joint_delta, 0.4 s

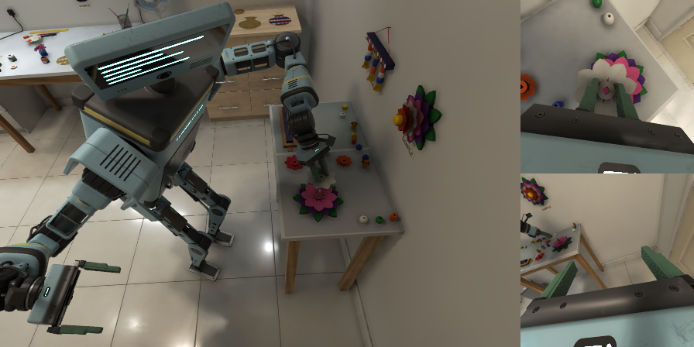R joints -19 21 95 132 -59 81 -33, 202 -501 259, 89 30 -34, 29 -95 -9, 110. L joints 124 35 -110 107 -116 50 54, 575 94 104, 47 -27 -84, -50 -87 0, 29. Torso joints 408. Base. Camera 606 -534 881, -24 58 -78, 94 33 -5

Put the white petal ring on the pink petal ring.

R500500500500501500500500 L485447514456513496475497 B500500500
